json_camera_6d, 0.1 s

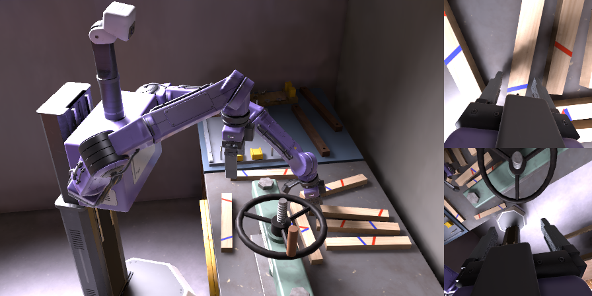R 35 35 1242, 2 82 57, -22 56 -80, 94. L 352 220 1737, 35 79 50, -13 57 -81, 64. Base. Camera 1197, -1 -82 -57
{"right": {"position": [0.035, 0.035, 1.242], "rotation": [0.975, 0.114, -0.190, -0.221, 0.559, -0.800], "gripper": 0.094}, "left": {"position": [0.352, 0.220, 1.737], "rotation": [0.927, -0.222, -0.302, -0.129, 0.567, -0.813], "gripper": 0.064}, "base": [0.000, 0.000, 0.000]}

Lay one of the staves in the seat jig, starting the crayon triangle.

{"right": {"position": [0.035, 0.035, 1.242], "rotation": [0.975, 0.114, -0.190, -0.221, 0.559, -0.799], "gripper": 0.094}, "left": {"position": [0.352, 0.220, 1.737], "rotation": [0.928, -0.221, -0.300, -0.128, 0.568, -0.813], "gripper": 0.024}, "base": [0.000, 0.000, 0.000]}
